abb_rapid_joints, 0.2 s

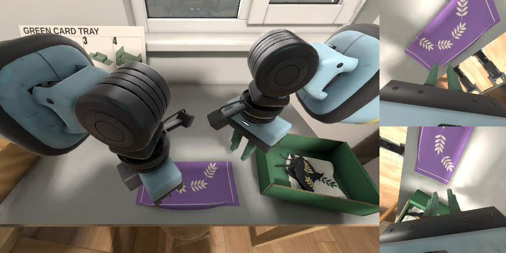R joints 132 35 -81 117 99 -99 -42, 442 -122 863, 0 -1 -100, 81 58 0, 23. L joints 137 25 -86 127 103 -91 49, 360 62 852, 0 0 -100, -80 -60 0, 22. Torso joints 252. Base. Head 0 46. Camera 241 0 1153, 70 0 -72, 0 -100 0
T_ROB_R: MoveAbsJ [131.5,35.0,-80.6,117.5,99.4,-99.3,-42.1], vmax, fine, tool0;
T_ROB_R: g_MoveTo 22.5;
T_ROB_L: MoveAbsJ [136.7,25.4,-85.6,127.3,103.0,-91.3,49.0], vmax, fine, tool0;
T_ROB_L: g_MoveTo 22.1;
Set_torso [251.7];
Set_base [0.0,0.0,0.0];
Set_head [-0.1,45.8];

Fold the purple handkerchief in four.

T_ROB_R: MoveAbsJ [131.0,34.4,-80.5,115.5,98.7,-99.6,-50.0], vmax, fine, tool0;
T_ROB_L: MoveAbsJ [137.4,22.8,-86.3,125.9,103.2,-90.5,56.6], vmax, fine, tool0;
Set_base [0.0,-0.1,0.0];
Set_head [-0.1,45.7];
